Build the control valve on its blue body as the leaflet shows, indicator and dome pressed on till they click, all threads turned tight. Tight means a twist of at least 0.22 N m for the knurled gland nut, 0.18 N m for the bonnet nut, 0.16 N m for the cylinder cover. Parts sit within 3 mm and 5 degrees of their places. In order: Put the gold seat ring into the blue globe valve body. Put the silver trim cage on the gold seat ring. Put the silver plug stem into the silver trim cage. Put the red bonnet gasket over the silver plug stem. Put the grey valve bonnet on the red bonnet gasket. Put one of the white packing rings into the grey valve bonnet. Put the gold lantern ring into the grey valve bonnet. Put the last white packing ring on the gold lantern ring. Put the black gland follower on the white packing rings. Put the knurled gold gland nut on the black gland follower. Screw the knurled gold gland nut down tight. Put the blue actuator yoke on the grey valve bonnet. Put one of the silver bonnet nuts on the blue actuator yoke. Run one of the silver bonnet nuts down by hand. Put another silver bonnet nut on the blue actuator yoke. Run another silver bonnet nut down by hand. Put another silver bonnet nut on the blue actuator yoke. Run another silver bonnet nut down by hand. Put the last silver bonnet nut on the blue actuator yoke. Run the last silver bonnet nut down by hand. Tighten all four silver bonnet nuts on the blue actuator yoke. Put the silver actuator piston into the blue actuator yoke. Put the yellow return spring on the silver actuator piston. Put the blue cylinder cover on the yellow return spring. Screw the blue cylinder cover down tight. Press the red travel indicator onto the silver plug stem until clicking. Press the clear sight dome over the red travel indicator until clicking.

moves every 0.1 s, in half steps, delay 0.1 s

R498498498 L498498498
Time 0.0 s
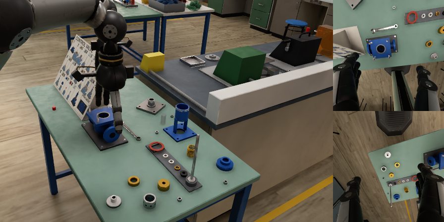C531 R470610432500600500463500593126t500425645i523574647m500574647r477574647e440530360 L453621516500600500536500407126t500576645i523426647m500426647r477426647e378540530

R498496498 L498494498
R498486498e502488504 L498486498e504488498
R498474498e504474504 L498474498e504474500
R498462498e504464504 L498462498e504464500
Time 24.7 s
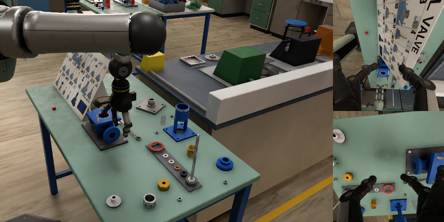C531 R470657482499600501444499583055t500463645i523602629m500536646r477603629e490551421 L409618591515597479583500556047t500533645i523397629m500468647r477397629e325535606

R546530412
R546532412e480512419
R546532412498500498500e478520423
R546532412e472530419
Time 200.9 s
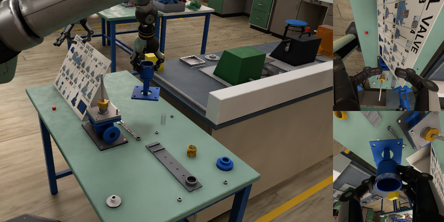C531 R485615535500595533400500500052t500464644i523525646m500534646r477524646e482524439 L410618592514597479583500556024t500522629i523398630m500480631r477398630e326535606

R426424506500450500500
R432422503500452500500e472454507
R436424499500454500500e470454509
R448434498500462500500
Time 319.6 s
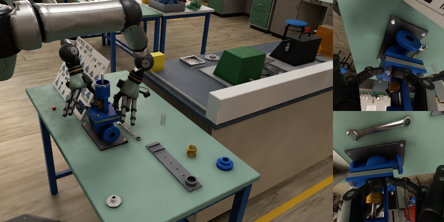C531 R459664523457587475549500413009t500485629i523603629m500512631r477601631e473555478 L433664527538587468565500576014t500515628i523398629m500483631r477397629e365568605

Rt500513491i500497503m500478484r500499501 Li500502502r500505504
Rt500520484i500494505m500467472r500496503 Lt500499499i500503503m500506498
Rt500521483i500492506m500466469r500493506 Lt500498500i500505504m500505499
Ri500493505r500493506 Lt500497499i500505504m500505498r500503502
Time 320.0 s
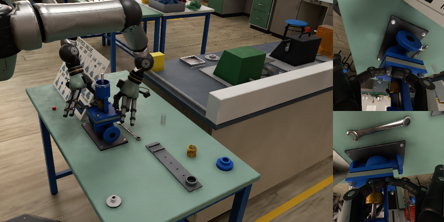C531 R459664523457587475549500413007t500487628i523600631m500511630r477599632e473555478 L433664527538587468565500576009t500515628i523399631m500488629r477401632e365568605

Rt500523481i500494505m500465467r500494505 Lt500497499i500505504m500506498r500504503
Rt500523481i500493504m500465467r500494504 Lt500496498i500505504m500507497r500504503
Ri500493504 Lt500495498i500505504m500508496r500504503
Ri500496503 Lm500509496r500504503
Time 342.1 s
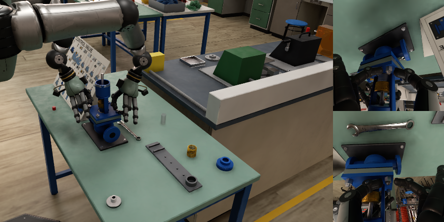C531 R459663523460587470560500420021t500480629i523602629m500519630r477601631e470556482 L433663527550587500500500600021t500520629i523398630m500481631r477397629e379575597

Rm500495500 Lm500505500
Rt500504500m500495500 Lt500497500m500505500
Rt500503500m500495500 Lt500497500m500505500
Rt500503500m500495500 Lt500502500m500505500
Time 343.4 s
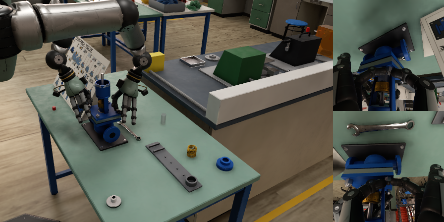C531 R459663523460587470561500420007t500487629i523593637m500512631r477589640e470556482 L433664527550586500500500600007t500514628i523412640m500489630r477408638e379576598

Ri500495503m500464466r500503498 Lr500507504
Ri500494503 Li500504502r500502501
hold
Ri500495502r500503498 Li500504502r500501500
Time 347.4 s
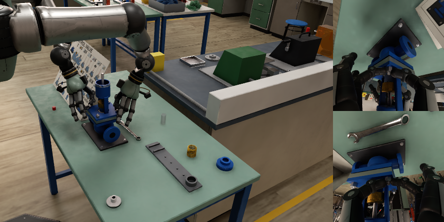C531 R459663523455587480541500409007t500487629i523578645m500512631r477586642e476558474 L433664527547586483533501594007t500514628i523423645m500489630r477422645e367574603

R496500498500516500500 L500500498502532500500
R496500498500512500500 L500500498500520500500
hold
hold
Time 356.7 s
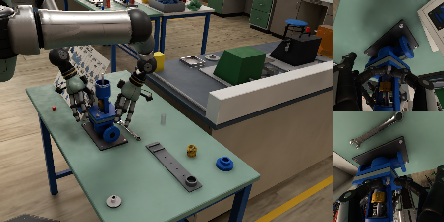C531 R459663523451587488525501403021t500480629i523602629m500519631r477602629e480560466 L433663527549587488523501597007t500513629i523422645m500488631r477422645e369574602

L498500500502510500500
hold
hold
L498500500500518500500
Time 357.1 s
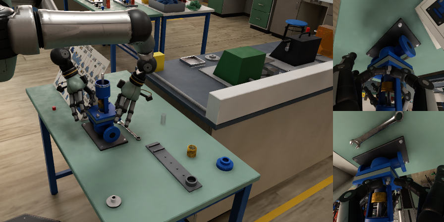C531 R459663523451587488525501403021t500480629i523602629m500519631r477602629e480560466 L433663527548587485530500596007t500513629i523422645m500488631r477422645e367574603

L498500500500534500500
L498500500502538500500e483486511
L498500500502536500500
L496500500500524500500
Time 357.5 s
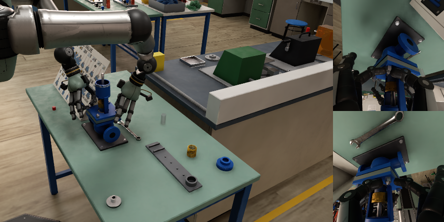C531 R459663523451587488525501403021t500480629i523602629m500519631r477602629e480560466 L433663527544587476546500589007t500513629i523422645m500488632r477422645e364572605

hold
Li500501500m500536463
hold
L498498498500500500500
hold
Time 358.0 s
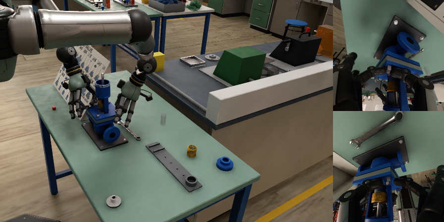C531 R459663523451587488525501403021t500480629i523602629m500519631r477602629e480560466 L433663527542586472554501584007t500513629i523423645m500488632r477422645e363571605

hold
hold
L498498498500500500500
hold
hold
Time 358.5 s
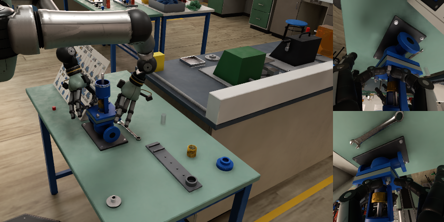C531 R459663523451587488525501403021t500480629i523602629m500519631r477602629e480560466 L433663527542586472553501585007t500513629i523423645m500488632r477422645e363571605

hold
Lt500479483m500535465
Lt500489493m500521486
Lt500501500m500501500
Lm500500501
Lt500501500m500499500
Lt500501500
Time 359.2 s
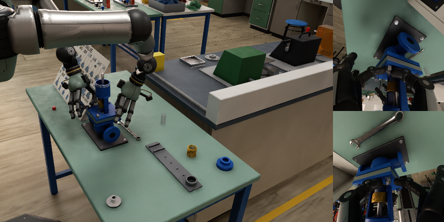C531 R459663523451587488525501403021t500480629i523602629m500519631r477602629e480560466 L433663527542586472554501584010t500514629i523423645m500487633r477422645e363571605

Lt500502500m500499499
Lt500506500i500497499m500495499r500497499
Lt500508500i500487493m500493498r500487493
Lt500505500i500486492r500486492
Lt500502500i500486492m500498499r500484489
Li500488492r500487491
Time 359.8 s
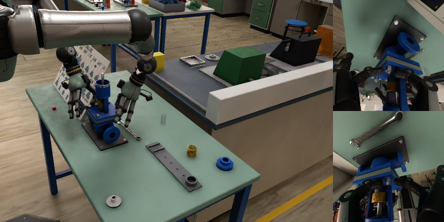C531 R459663523451587488525501403021t500480629i523602629m500519631r477602629e480560466 L433663527542586472554501584022t500521629i523414641m500481631r477413640e363571605

Li500490493r500490493
Li500492493m500501500r500494495
Li500494495
Lr500499499
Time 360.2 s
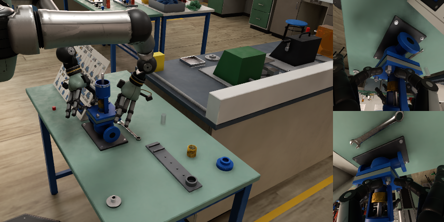C531 R459663523451587488525501403021t500480629i523602629m500519631r477602629e480560466 L433663527542586472554501584022t500521629i523401632m500481630r477399630e363571605

Lr500496496
Lr500496496
R508486500500502500500 L492482508502506500500r500496496
R524464503 L479454523504514500500r500498498
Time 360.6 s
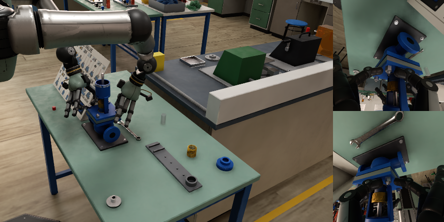C531 R459663523451587488525501403021t500480629i523602629m500519631r477602629e480560466 L432663527542586472554501584022t500521629i523397629m500481630r477401632e363571605

R534452496500518500500 L484436533504522500500
R537452482500540500500 L500430538502532502500
R526460457500558500500 L520428537502542504500
R505470438500568500500 L534430534504548504500r500498498e514440499
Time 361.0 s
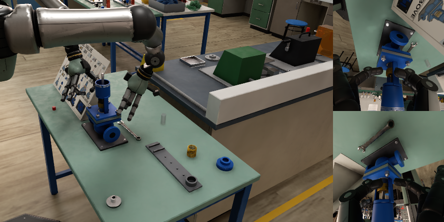C531 R467653522450587498504500400021t500480629i523602629m500518631r477602629e484556459 L431649535535587466570500571022t500521629i523397629m500481630r477402633e355562608

R477482433500574502500 L547436528504548504500e539440490
R453494434502580500500 L555438525504548502500
R434508447500580500500 L561450519506550502500r500498498
R422516464500582500500 L569462513506550502500
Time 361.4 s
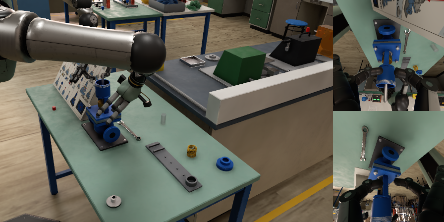C531 R461651508458587526449501414021t500480629i523602629m500518631r477602629e490562422 L441636541519589458591500541022t500521629i523397629m500481630r477403634e361549606

R420526490502582500500e483544437 L566492503504550502500
R425532514502582500500e491546488 L556526495504550500500
R441532523502570502500e495544522 L534554492504546500500
R461528522502548500500 L508572492504540500500
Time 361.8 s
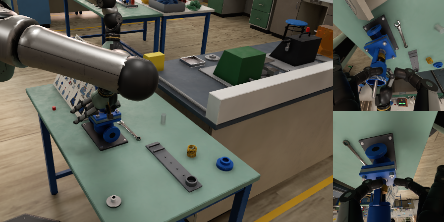C531 R445657508480587546409500459021t500480629i523602629m500518631r477602629e487572407 L454637541502590457600500504022t500521629i523397629m500481630r477405635e382544596

R477524517500526500500 L490574492504530498500
R488522509 L478570491502520498500
R496516502 L476560495502512498500
L480548497502506498500
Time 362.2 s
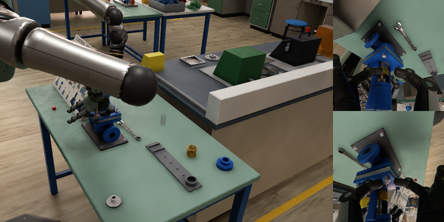C531 R442662511487587549403499476021t500480629i523602629m500518631r477602629e487579412 L452653540493591459598500483022t500521629i523397629m500481630r477405635e392550590

L484538495
L488532495
L490524498
L494516498
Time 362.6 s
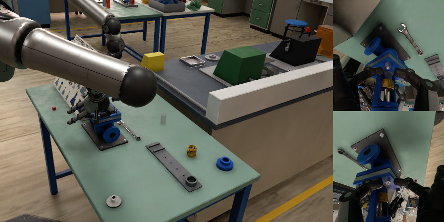C531 R442663511487586549403500476021t500480629i523602629m500518631r477602629e487579412 L450661539493591460598500481022t500521629i523397629m500481630r477405635e393555590

L498508500
hold
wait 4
R496498502 L496498500
hold
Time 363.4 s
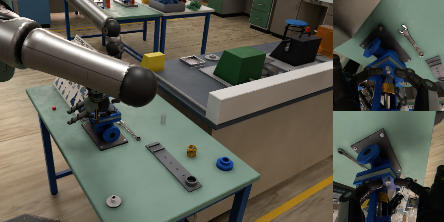C531 R442663511487586549403500475021t500480629i523602629m500518631r477602629e487579412 L450663539493591460598500481022t500521629i523397629m500481630r477405635e393556590

hold
R498500502
R498500504500502498500 L498498498500500502500
R500500506 L496498496
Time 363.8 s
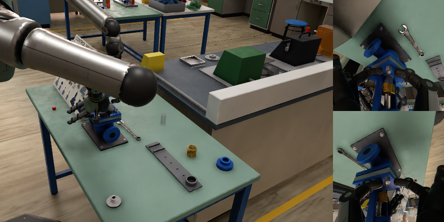C531 R442663511487586549403500475021t500480629i523602629m500518631r477602629e487579412 L449663539493591460598500481022t500521629i523397629m500481630r477405635e393556590

hold
hold
hold
R500500500t500503500m500497500 L498502498t500497500m500503500r500493494
R502500500t500505500m500495500 L498504498t500495500m500505500
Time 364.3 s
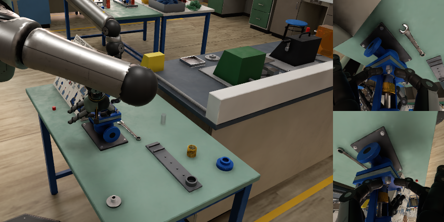C531 R442663512488587549403500476021t500480629i523602629m500518631r477602629e487579413 L449663539492591460598500481022t500521629i523397629m500481630r477405635e393556590

R500500500m500495500 L498502498
Rt500504500m500495500 L498498498500500498500t500496500m500505500
R498500500t500503500m500495500 Lt500497500m500505500
Rt500503500m500501500 Lt500497500m500505500
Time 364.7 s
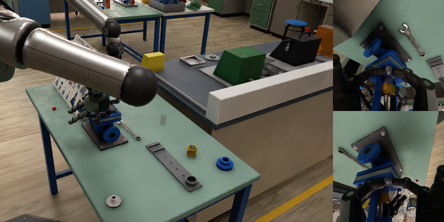C531 R442663512488587549403500476013t500484629i523602629m500514631r477602629e487580413 L449664538492591460598500481013t500516629i523397629m500486630r477400632e393557589

Rt500504500m500501500 Lt500498498i500501501m500506497
Rt500503498m500492496r500499501 Lt500488491i500505504m500520485r500501500
Rt500512491i500495504m500476484r500496503 L498500500t500480484i500506505m500531472r500504503
Rt500519484i500494505m500466470r500494505 Lt500478482i500506505m500533468r500506505
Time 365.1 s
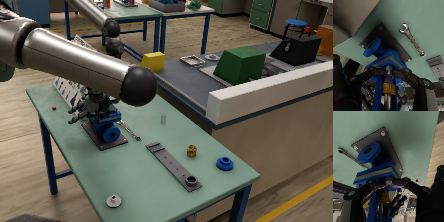C531 R442663512488587549403500476010t500487629i523602629m500514631r477602629e487580413 L449664538492591460598500481008t500515628i523398630m500489630r477400632e393557590

Rt500521482i500494505m500465466r500494505 Lt500477483i500506505m500534468r500505504
Rt500522483i500494505m500464467r500494505 Li500506505m500535468r500504503
Ri500494505r500494505 Li500507505
Ri500493505m500464466r500493505 Li500507504m500535467r500503502
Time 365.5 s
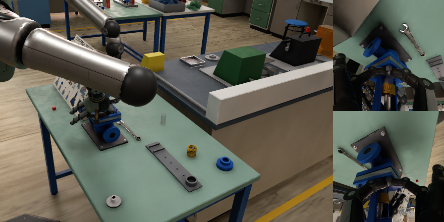C531 R442663512488587549403500476007t500488628i523596635m500513630r477596634e487580413 L449664538492591460598500481007t500513628i523405636m500489630r477408638e393557590

Rt500522482i500493505r500493504
Ri500496503m500464465r500493504 Li500506504m500535466
R500498500500502500500i500496503r500493504 L498500500500502500500i500507504r500501501
R500498500500514500500i500498501r500493504 L498500500500508500500
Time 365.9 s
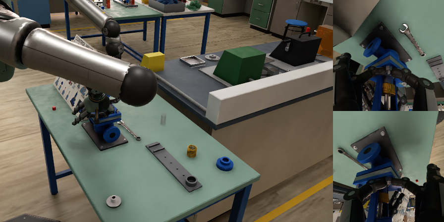C531 R442663512488587549403500476007t500488628i523589640m500512631r477588640e487580413 L449664538492591460598500481007t500513628i523413640m500489631r477411640e393557589

R498498500500530500500i500499500r500493504 L498498500500514500500i500503502
R498498500500536498500 L498498500500518500500i500503501
R498498500500534498500i500504498r500495502 L498500500500516498500
R500498500502520500500 L498498500500510498500i500501500
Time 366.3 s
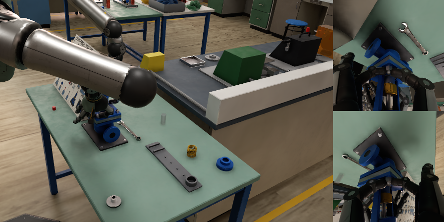C531 R442663512495587550400499491007t500488628i523584643m500512631r477581644e487581415 L449664538489591461597500474007t500513628i523418644m500489631r477412641e396556587

Li500502501
R500498500500502498500
Ri500500499
hold
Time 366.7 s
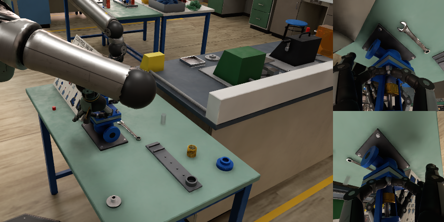C531 R442663512502587550400500504007t500488628i523588640m500512631r477577645e486583416 L449664538487591462595500468007t500513628i523421645m500489631r477413641e397555586

Ri500498501 L498500500500502500500
R500498500500512500500i500494503 L500500500500514500500e519490483
R500498500500524500500 L500500500500526500500
R498498500500530498500 L500500500500532500500
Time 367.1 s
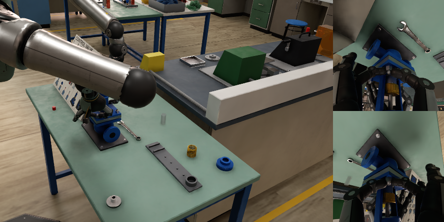C531 R442663512504587550400500508007t500488628i523586641m500512631r477577645e487583417 L449664538485591462593500464007t500513628i523422645m500489631r477413641e399554585

R498498500500530498500i500495502m500464464 L500498500500532498500
R498498502500530500500e500502548 L500498500500532498500
R500498502500528500500 L500498500500530500500
R500498502500518498500 L500498500500518500500e515506483
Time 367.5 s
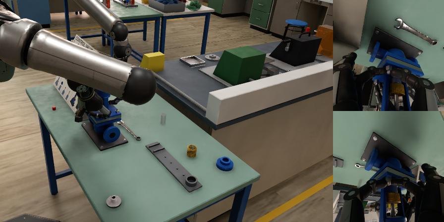C531 R443663512515587547405500530007t500488629i523579644m500512631r477577645e486585426 L449664538476591467582500442007t500513628i523422645m500489631r477413641e404551578

Lt500478483m500535465
hold
hold
L500498500500516500500
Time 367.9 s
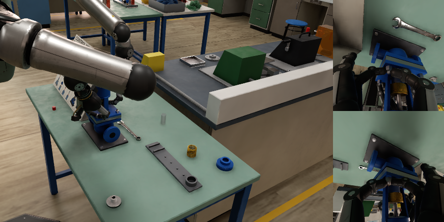C531 R443663512519587546407500538007t500488629i523579644m500512631r477577645e486585431 L449664538474591469577500436007t500513628i523422645m500489631r477413641e406552576

L500498500500530500500e523504471
L500498500500534498500e519510471
L500498500500536498500e520512469
L500498500500536500500
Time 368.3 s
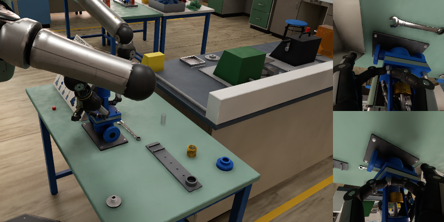C531 R443663512519587546407500538007t500488629i523579644m500512631r477577645e486585431 L449664538469591473567501426007t500513628i523422645m500489631r477413641e409552571

L500498500500536500500e522506463
L500498500500536500500
L500498500500532500500e518506467
L500498500500520500500
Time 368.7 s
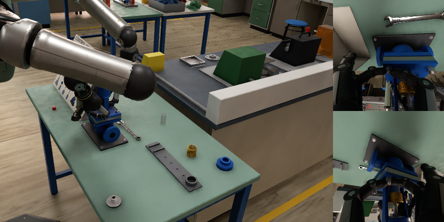C531 R443663512519587546407500538007t500488629i523579644m500512631r477577645e486585431 L448664539463591484541500409007t500513628i523422645m500489631r477413642e414553564

Lm500535463
hold
hold
R498498500
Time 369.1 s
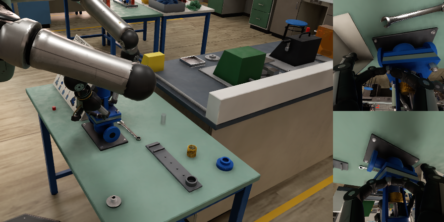C531 R443663512519587546408500538007t500488629i523579644m500512631r477577645e486585431 L448664539461591487533501406007t500513628i523422645m500489631r477413641e415554562

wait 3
Rt500514490m500474480 Lt500486491m500526480
Rt500503499m500494498 Lt500497499m500506498r500499500
Rt500499500m500500501 Lt500501500m500500501
Rm500501500 Lm500499500
Rt500499499 Lt500501499
Rt500499499m500500499 Lt500501499m500499499r500501501
